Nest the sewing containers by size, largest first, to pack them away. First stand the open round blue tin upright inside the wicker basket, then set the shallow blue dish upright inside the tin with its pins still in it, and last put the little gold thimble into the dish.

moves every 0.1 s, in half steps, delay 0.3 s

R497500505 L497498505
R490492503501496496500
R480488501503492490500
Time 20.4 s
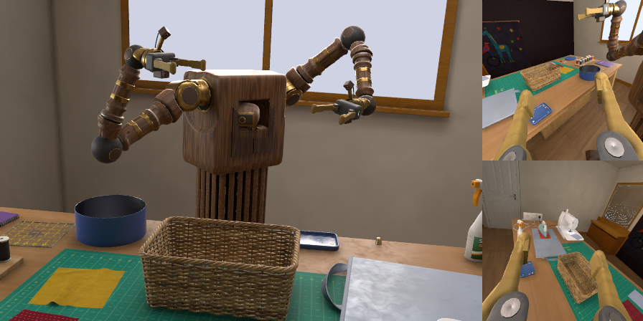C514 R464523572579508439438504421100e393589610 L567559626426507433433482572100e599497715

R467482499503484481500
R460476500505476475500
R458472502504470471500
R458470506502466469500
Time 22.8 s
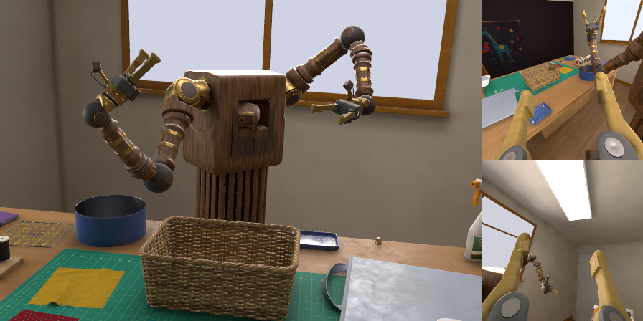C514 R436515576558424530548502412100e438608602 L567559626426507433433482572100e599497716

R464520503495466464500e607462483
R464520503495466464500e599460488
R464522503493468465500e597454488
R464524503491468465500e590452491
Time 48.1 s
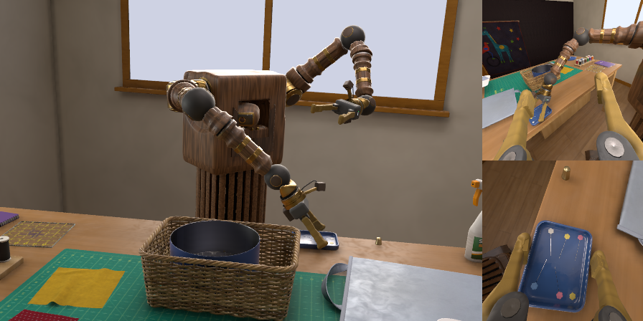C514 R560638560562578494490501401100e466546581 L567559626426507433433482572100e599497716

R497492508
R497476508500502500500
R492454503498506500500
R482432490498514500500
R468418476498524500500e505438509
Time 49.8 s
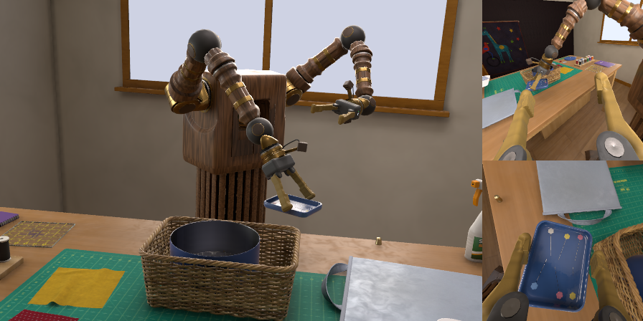C514 R536603533547579460434501425099e466506596 L567559627426507433433482572100e599497716

R406498406498534500500
R406498406498534500500
R404496407498532500500e477576455
R404496409498532500500
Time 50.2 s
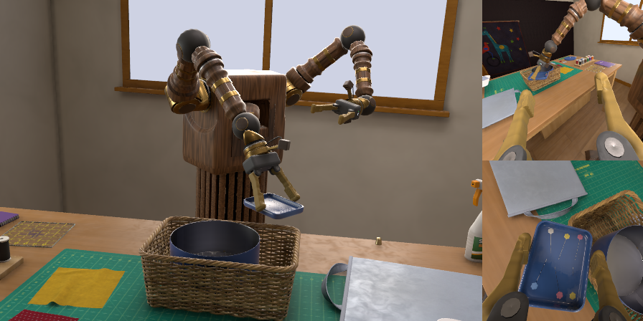C514 R521601516537579451420501441099e458509591 L567559626426507433433482572100e599497716

R407496412498532502500
R411496418498530502500
R423494428498526502500
R433494441498522500500
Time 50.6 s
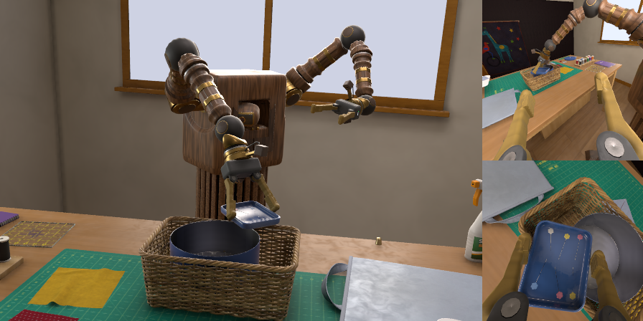C514 R505601500527579445410501457099e451516587 L567559626426507433433482572100e599497716

R447494455498518500500
R459494469498514500500
hold
R488494500
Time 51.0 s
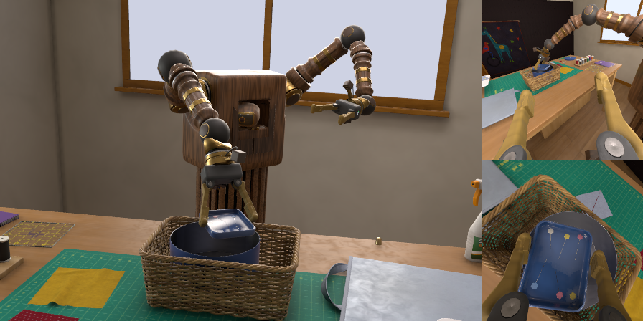C514 R493601486518579442404500471099e448524583 L567559626426507433433482572100e599497716

hold
hold
hold
R499516508
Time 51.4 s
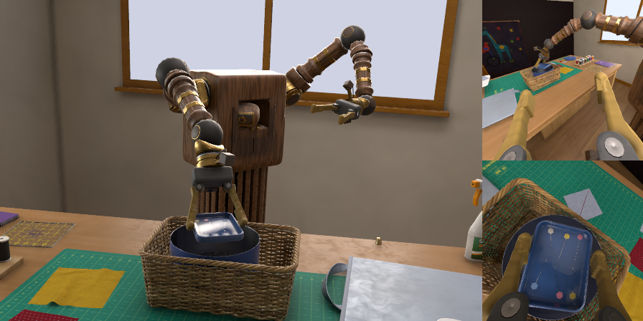C514 R489601482515579440403500476099e448527582 L567559626426507433433482572100e599497716

R501538508
R501562508
R501574508
R499576510
R500570512
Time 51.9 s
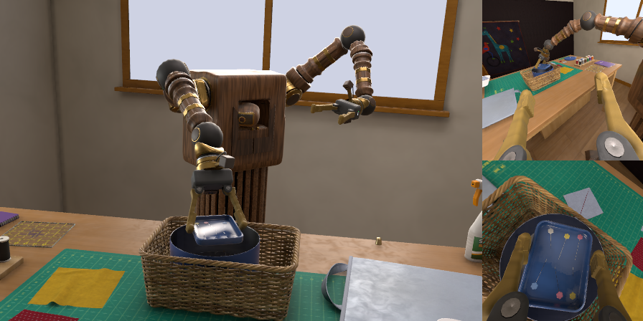C514 R489605482515579441403500476099e449530581 L567559626426507433433482572100e599497716

R498554512
R498540514
R498528514
R500520514
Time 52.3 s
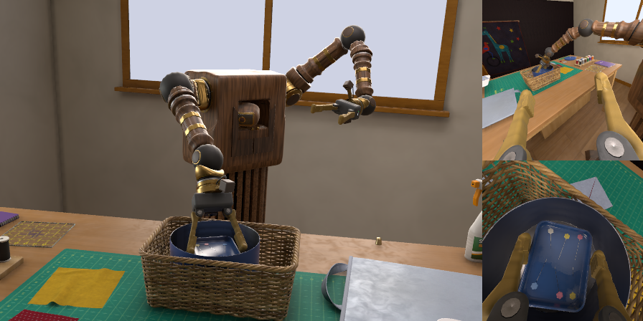C514 R489618482515579441403500476099e452539580 L567559626426507433433482572100e599497716

hold
R500502512500500500510
hold
hold
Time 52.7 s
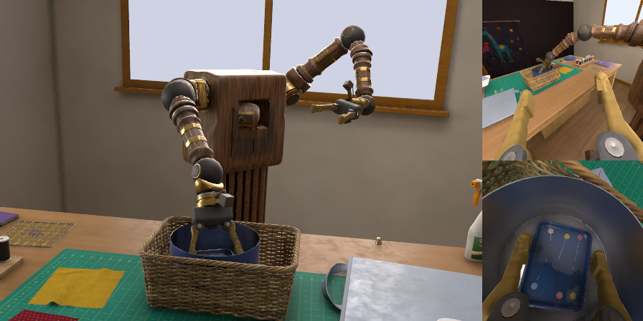C514 R489624482515579440403500476099e453543579 L567559626426507433433482572100e599497716

hold
hold
hold
R498486512
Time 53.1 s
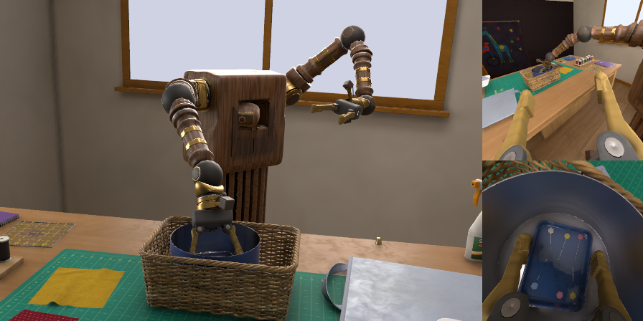C514 R489625482515579441403501476100e453544579 L567559626426507433433482572100e599497716

R498480512
R498474512
R500472514
R500480514
R500486512
hold
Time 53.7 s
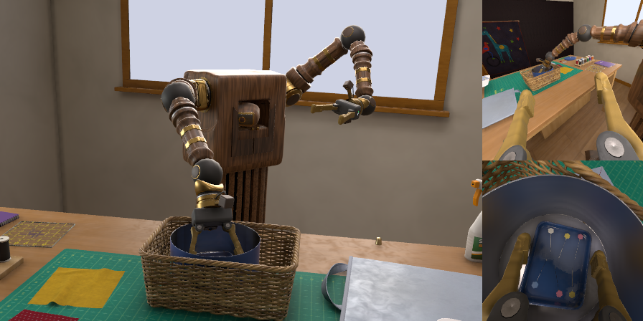C514 R489623482515579441403501476100e452542579 L567559626426507433433482572100e599497716

hold
hold
R498474514498500500496
R497452519e519496503
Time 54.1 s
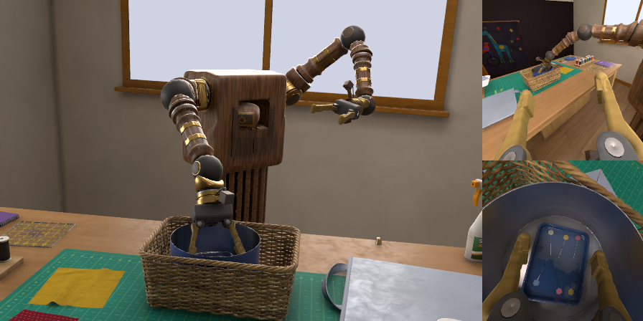C514 R489622482515579441403501476100e452541579 L567559626426507433433482572100e599497716

R496420527
R499400536
R517400550498496500500
R539414563498492500492
R571444573498486500500
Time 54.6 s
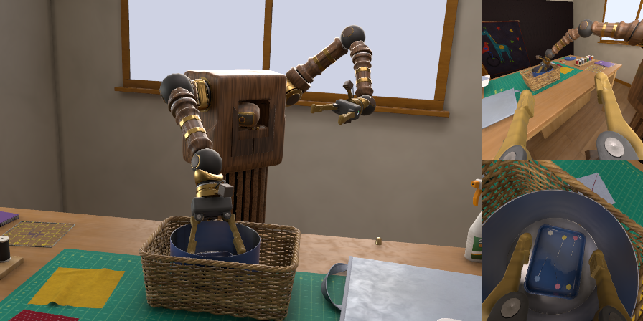C514 R489616483515579441403501476096e451535580 L567559626426507433433482572100e599497715

R596470579498484500493
R611490581498482502500
R615498585500482500487
R615502585500480500500e587510516
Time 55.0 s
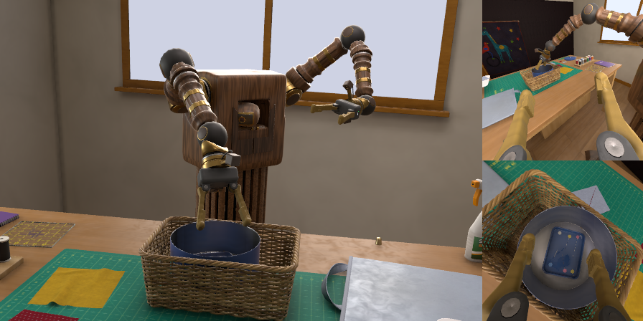C514 R496601492519578441404501471085e453516587 L567559626426507433433482572100e599497715

R613504585500480498500e585516516
R613508585498480500500e585524516
R615512585498480500492e577532513
R613516585498480500500e572538512
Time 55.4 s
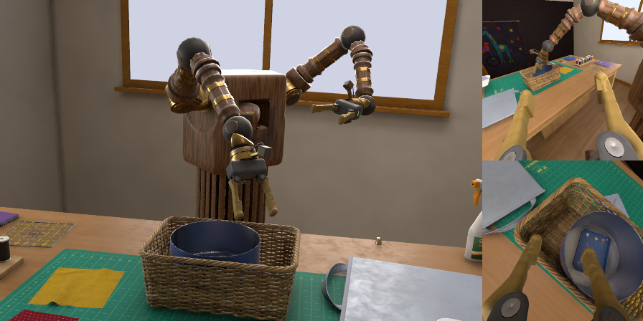C514 R513601503524578442407501463068e463512591 L567559626426507433433482572100e599497715

R613520585500478498500e570544510
R611524585500478498500e568552509
R613528585500478498492e563558505
R611532585498478498500
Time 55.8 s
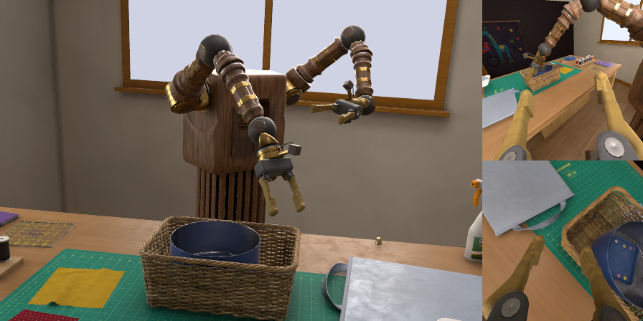C514 R532602516530578445412500453060e477510598 L567559626426507433433482572100e599497715

R611534585498476498500
R609536585498476498500
R609536585500476498500
R607536584500476498500
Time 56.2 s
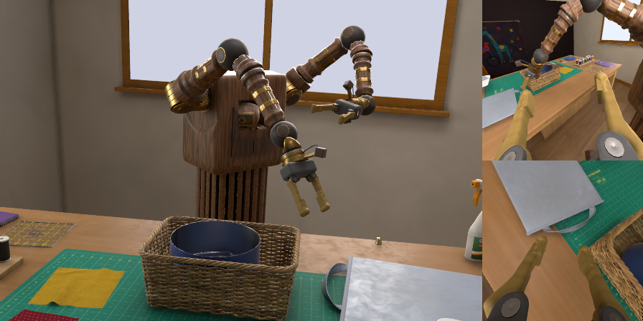C514 R553608530537577449419501442052e493514605 L567559626426507433433482572100e599497716

R605536586498476498494
R605536586498478498500
R605536588498478498500
R603534584498478498500
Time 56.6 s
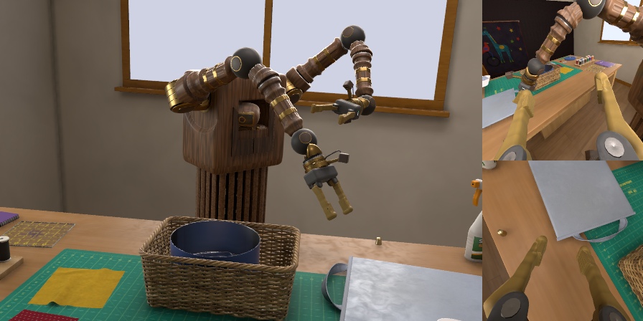C514 R571614542544577454427501431052e501521609 L567559626426507433433482572100e599497715

R594532580498478498500
R579528572500482498500
R563526562500484498500
R539528545
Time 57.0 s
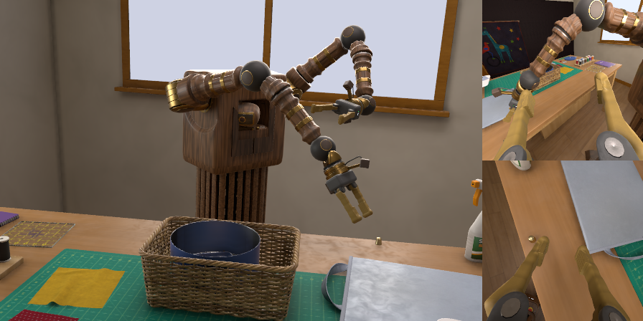C514 R587619553549577458435500424046e506529611 L567559627426507433433482572100e599497715

R519528532
R503520522
hold
hold
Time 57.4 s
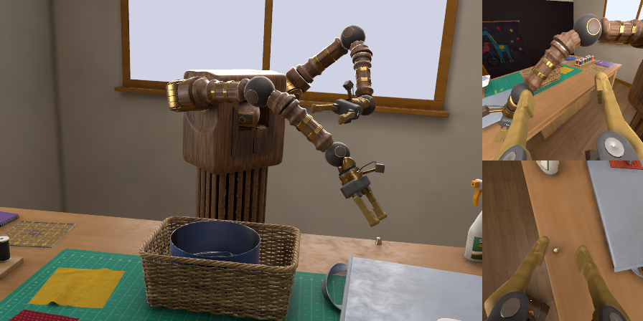C514 R600625562553577463442500418046e510542612 L567559626426507433433482572100e599497716

hold
hold
R494510515
R496524515
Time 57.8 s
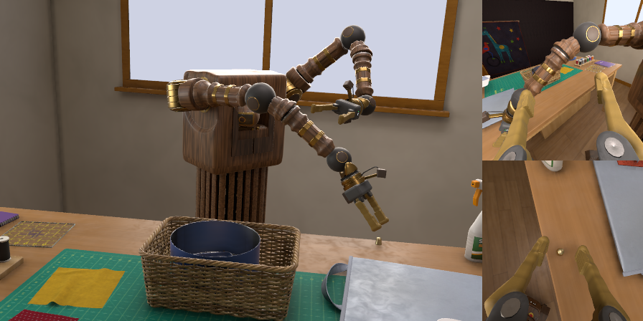C514 R601628562553576463443500418046e510544612 L567559626426507433433482572100e599497715

R494538515
R494538513
R492534515
R490526516
R488514516
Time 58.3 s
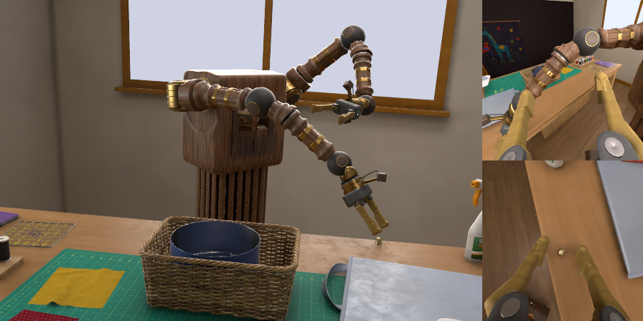C514 R602632562553577463443500418046e511549612 L567559626426507433433482572100e599497715

hold
hold
hold
hold
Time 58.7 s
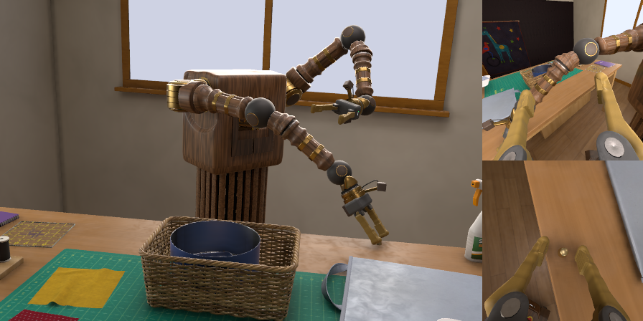C514 R602638562553576463443500418046e511556612 L567559626426507433433482572100e599497715

hold
R486490518
hold
R484490518
R487490520
hold
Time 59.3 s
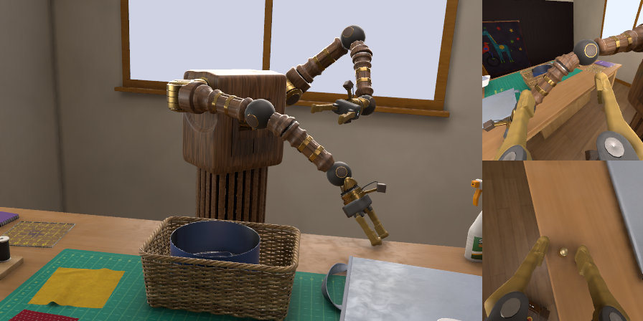C514 R602638562553576463443500418046e511556612 L567559626426507433433482572100e599497715

hold
R488492518
R488492518500498498462
hold
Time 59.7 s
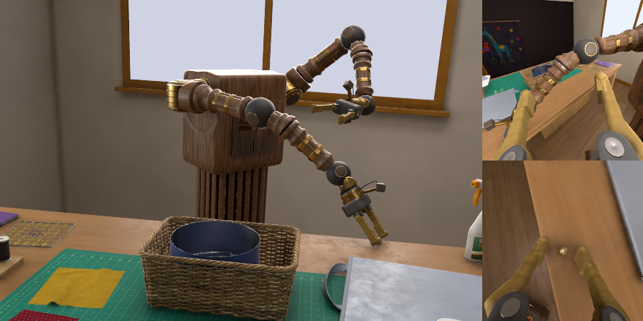C514 R602638562553576463443500418046e511555612 L567559626426507433433482572100e599497715

hold
hold
hold
hold
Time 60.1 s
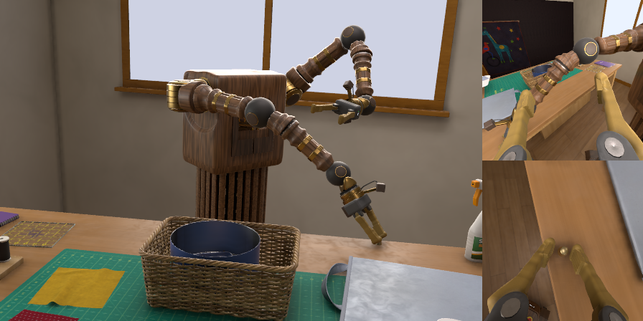C514 R602638562554576464443501418013e511555612 L567559626426507433433482572100e599497715

R488488516498500500495
R486472514
R479454509498502498500e497488496
R456444492500506498500
R432442475500512498500
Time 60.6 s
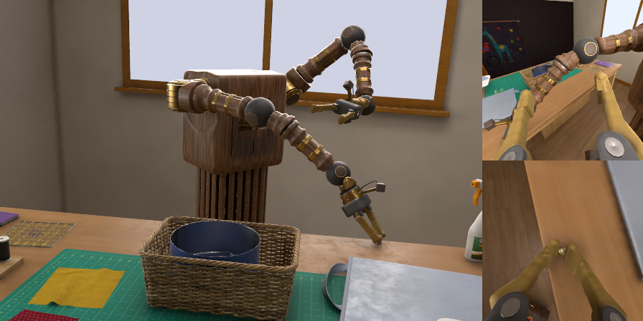C514 R601638562553576464443500418012e511555612 L567559626426507433433482572100e599497715

R409446458500516500500
R398448448500518500500
R393450445500520502500
R393450443502520502500
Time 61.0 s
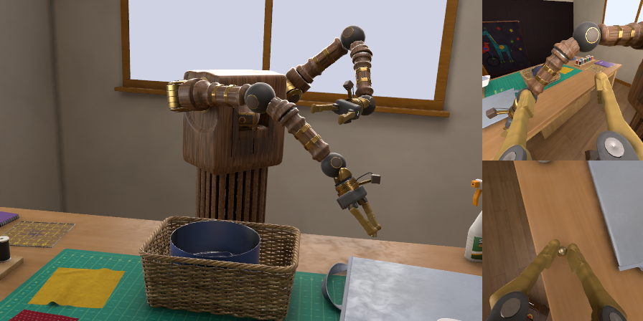C514 R593629556551576460438501422012e509540611 L567559626426507433433482572100e598497716

R391450443502520502500
R390450439500520502500
R392450439500520500500
R394450438500520500500
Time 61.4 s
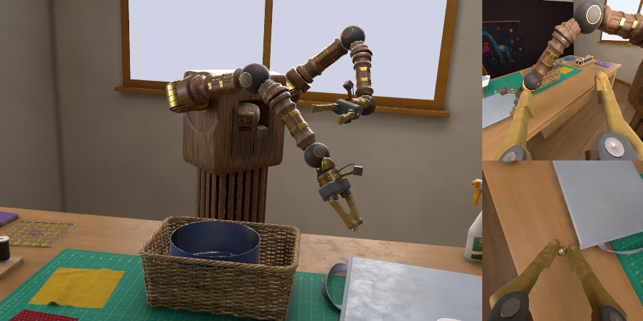C514 R575620544546577455429501430012e503527608 L567559627426507433433482572100e599497716

R392450439500520500500e429492441
R392452437500520502500e425498440
R392456437500520502500e423506438
R390462435500520502500e418514437
